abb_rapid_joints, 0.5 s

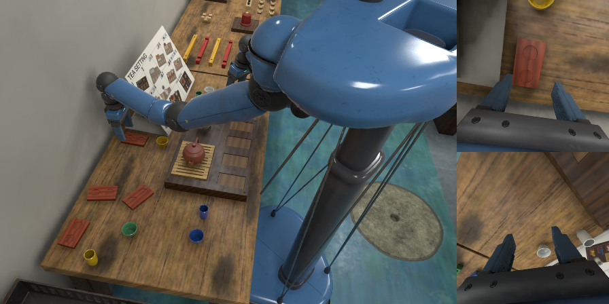R joints -7 12 112 0 -114 7, 512 -161 118, 18 3 -98, 0 100 3, 64. L joints 12 43 51 3 -101 23, 639 324 62, -10 -7 -99, -57 82 0, 69. Torso joints 653. Base. Camera -265 762 985, 44 -52 -73, -71 -70 8
T_ROB_R: MoveAbsJ [-7.1,12.0,112.3,0.2,-113.8,7.1], vmax, fine, tool0;
T_ROB_R: g_MoveTo 64.1;
T_ROB_L: MoveAbsJ [12.0,43.3,50.8,2.7,-100.7,23.0], vmax, fine, tool0;
T_ROB_L: g_MoveTo 69.0;
Set_torso [652.6];
Set_base [0.0,0.0,0.0];

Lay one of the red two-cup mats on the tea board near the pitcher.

T_ROB_L: MoveAbsJ [10.8,45.4,39.1,2.9,-90.9,23.8], vmax, fine, tool0;
Set_base [0.1,0.0,0.0];
